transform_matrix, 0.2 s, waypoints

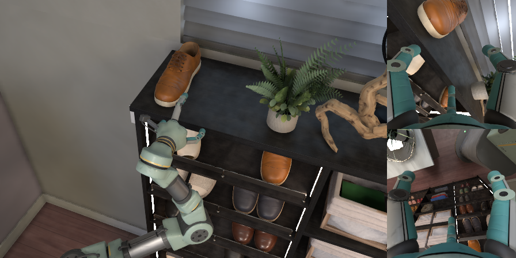R 302 -218 1502, 0 0 -100, 0 100 0, 142, tips 0 -82 147, 71 41 147, -71 41 147. L 459 409 1606, 65 73 -20, 13 16 98, 127, tips 0 72 147, 62 -36 147, -62 -36 147. Camera 118 -367 2396, 31 64 -70, 91 -41 3
right matrix: -1.000 0.000 -0.002 0.302 0.000 1.000 0.001 -0.218 0.002 0.001 -1.000 1.502; gripper: 0.142; thumb: 0.000 -0.082 0.147; index: 0.071 0.041 0.147; middle: -0.071 0.041 0.147
left matrix: -0.750 0.126 0.650 0.459 0.662 0.159 0.733 0.409 -0.011 0.979 -0.203 1.606; gripper: 0.127; thumb: 0.000 0.072 0.147; index: 0.062 -0.036 0.147; middle: -0.062 -0.036 0.147

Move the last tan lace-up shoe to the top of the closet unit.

right matrix: -1.000 0.000 -0.001 0.302 0.000 1.000 0.000 -0.218 0.001 0.000 -1.000 1.503
left matrix: -0.753 0.123 0.647 0.487 0.658 0.158 0.736 0.365 -0.011 0.980 -0.200 1.570; gripper: 0.128; index: 0.062 -0.036 0.146
